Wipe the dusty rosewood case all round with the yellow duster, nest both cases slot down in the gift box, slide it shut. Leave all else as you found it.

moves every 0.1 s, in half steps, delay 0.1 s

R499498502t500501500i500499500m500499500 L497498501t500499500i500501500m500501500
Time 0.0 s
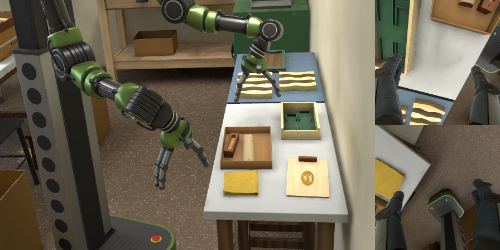C524 R483675564508600498416506447126t500425646i512574647m488574647e408610621 L549675693507600493400507498126t500575645i512426647m488426647e483599727

Rt500509500i500491500m500491500 L486500503497502492500t500491500i500509500m500509500
Rt500512500i500488500m500488500 L467502505492508479500t500488500i500512500m500512500
R497498501t500511500i500489500m500489500 L447504508489512469500t500489500i500511500m500511500
Rt500510499i500490499m500490499 L437504510487516464500t500489500i500511500m500511500
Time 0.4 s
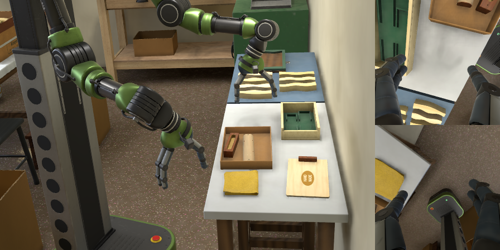C524 R483675564508600498415506447107t500437646i512561647m488561647e408610621 L544676693518598489402518502107t500563646i512438647m488438647e474605730

Rt500511500i500489500m500489500 L433502508485516463500t500489500i500511500m500511500
Rt500511500i500489500m500489500 L431504509485518463500t500489500i500511500m500511500
Rt500512500i500488500m500488500 L426506510488518462500t500489500i500511500m500511500
Rt500511500i500489500m500489500 L422508510490520463500t500489500i500511500m500511500
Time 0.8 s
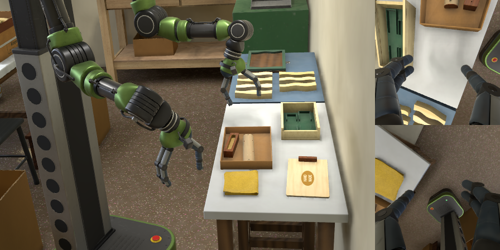C524 R483675564508600498415506447084t500449646i512550647m488550647e408610621 L534676694535592480407537509085t500552646i512450647m488450647e452613738

Rt500511500i500489500m500489500 L410508511492522464500t500489500i500511500m500511500
Rt500511500i500488500m500488500 L399506513495524467500t500489500i500512500m500512500
R498500525495496491500t500512500i500488500m500488500 L387508515498528473500t500489500i500512500m500512500
R497502562488488482500t500503500i500497500m500497500 L381508514503530482500t500497500i500503500m500503500
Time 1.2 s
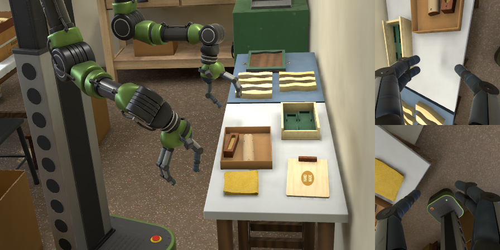C524 R483675564509600498416506447057t500462646i512536647m488536647e407610621 L518677695548583472418554519058t500538646i512463647m488463647e429616748

R496506596482480471500t500514497i500489498m500489498 L379508513507532494500t500486497i500511498m500511498
R497508614477476466500t500503499i500498499m500498499 L378508515512532503500t500497499i500502499m500502499
R497508623476474466500t500514497i500489498m500489498 L406506512523550497500t500486497i500511498m500511498
R497510627476474466500t500500501i500500501m500500501 L442504508538576482500t500500501i500500501m500500501
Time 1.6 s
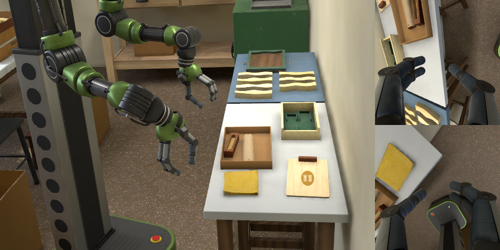C524 R483676581527596489425514435042t500471644i512530646m488530646e395615637 L498679697544584468426554539043t500530644i512470646m488470646e417614758

R498510632477472468500t500497501i500501501m500501501 L477502503549600467500t500502501
R498512636479470469500 L496500500555612458500
R496510640481470474500 L500498500558616455500
R496510642483470478500 L499498502559616454500
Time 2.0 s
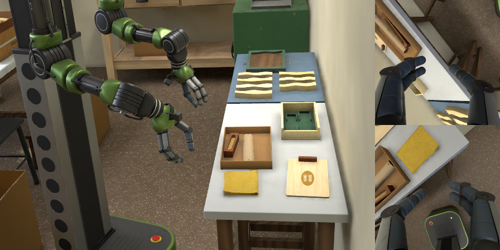C524 R483678606547586482441516420045t500468645i512530647m488530647e380615651 L496679697542585467486542590044t500531645i512470647m488470647e418613763

R496510642487470484500 L497498501557616453500
R498510641490470487500 L497500503557616453500
R499510639495468491500 L497498501557618453500
R499510639500468496500 L497500501557618453500
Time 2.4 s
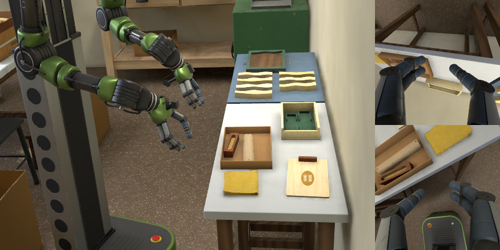C524 R483680627555582485455514412045t500468645i512530647m488530647e369614655 L496679698541585467547511587045t500532645i512470647m488470647e417611770

R502510638504466502500 L498500499557618453500
R501510640508466506500 L498500499555616452500
R504510639512464507500 L497498501555616452500
R502510638514464508500 L499500502555616454500
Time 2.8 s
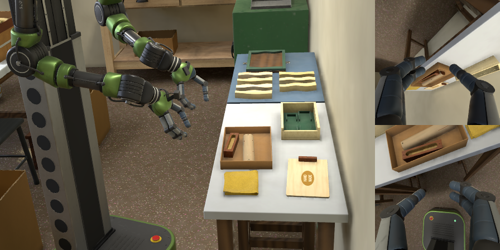C524 R483682651555583498473516405045t500468645i512530647m488530647e366613650 L496679697542585468589469534045t500532645i512470647m488470647e413608778

R501508609512470507500 L497500503544594463500
R499504567 L497502503527556477500
L496500500510524491500
hold
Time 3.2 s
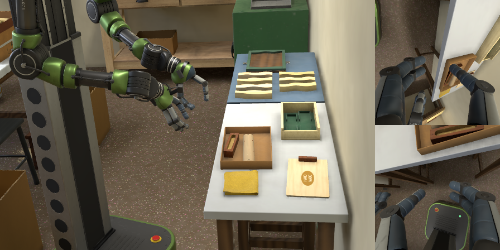C524 R482683665552585509484520403045t500468645i512530647m488530647e368614647 L496679698542585468587453488045t500532645i512470647m488470647e407606779

hold
hold
B501499500
B504496501
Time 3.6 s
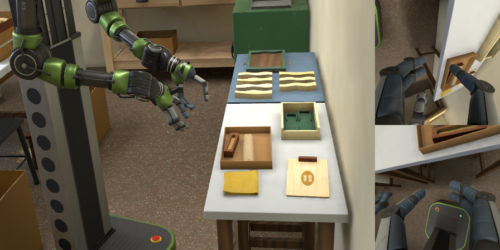C524 R483683665552585510485520403045t500468645i512530647m488530647e368614647 L496679697541585467587453488045t500532645i512470647m488470647e406606778

B511489503
B519481505
B526473506
B532467508
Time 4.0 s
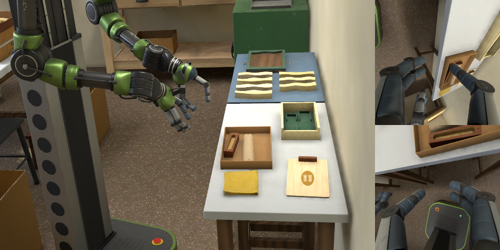C524 R486682658552585510486520403045t500468645i512530647m488530647e372614638 L499679690542585467587453489045t500532645i512470647m488470647e409606769

B538461510
B543457511
B546453511
B548451512
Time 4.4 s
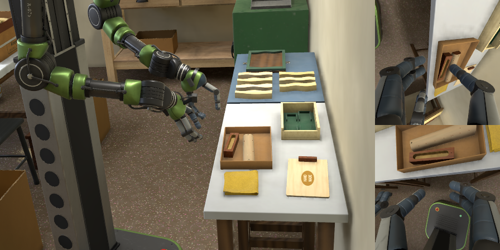C524 R496683637552585512489520403045t500468645i512530647m488530647e383614614 L508679669543585469588453492045t500532645i512470647m488470647e415606747

L500500500 B549450513
B550450513
B548452512
B545454511
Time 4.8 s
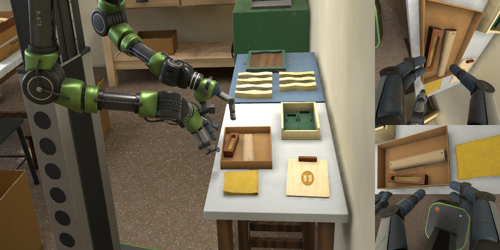C524 R509683613551585514492520402045t500468645i512530647m488530647e396614586 L519679646544585471588453495045t500532645i512470647m488470647e423606720

B541458510
B537463509
B530469508
B524476506
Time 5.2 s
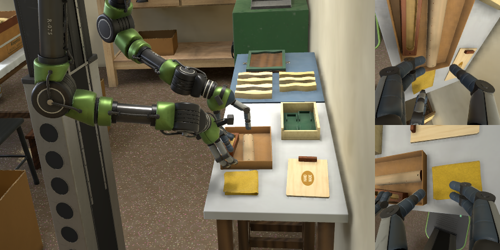C524 R519683595551585515495521402045t500468645i512530647m488530647e407614566 L528679628545585472588453497045t500532645i512470647m488470647e430606700

B517483504
B509491502
hold
hold
